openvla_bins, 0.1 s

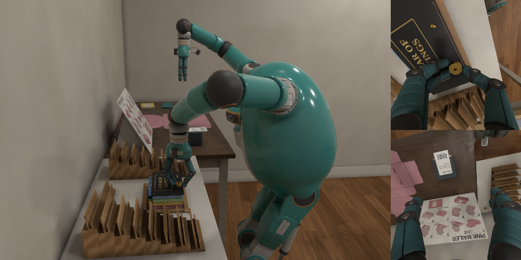R -59 -266 1650, -1 96 28, -2 28 -96, 126, tips 0 -75 146, 12 74 147, -12 74 147. L -57 178 1152, -2 96 28, 92 12 -37, 24, tips 0 21 145, 12 -21 147, -12 -18 146. Base. Camera 576, 1 -96 -28

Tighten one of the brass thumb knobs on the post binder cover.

128 128 128 128 128 128 255 128 128 128 128 128 128 128 128 128 128 128 128 129 91 116 65 128 128 128 128 128 128 128 126 128 128 128 128
